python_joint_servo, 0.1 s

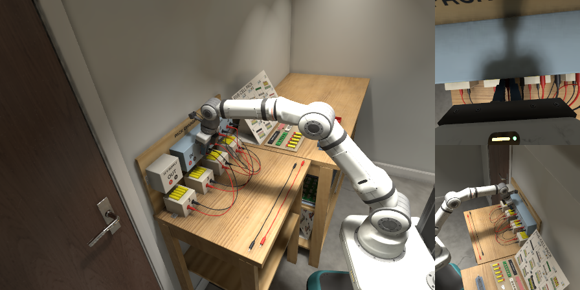R joints 19 35 62 -1 65 4, 720 -230 174, 30 -12 -95, -38 -92 0, 9. Torso joints 361. Base. Camera 454 681 821, 18 -81 -55, -98 -14 -12
arm.servo_j([0.328, 0.604, 1.082, -0.022, 1.132, 0.070])
arm.gripper.move(0.009)
torso.move(0.361)
base.move(0.000, 0.000, 0.000)

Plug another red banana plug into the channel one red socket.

arm.servo_j([0.329, 0.605, 1.086, -0.023, 1.105, 0.069])
arm.gripper.move(0.000)
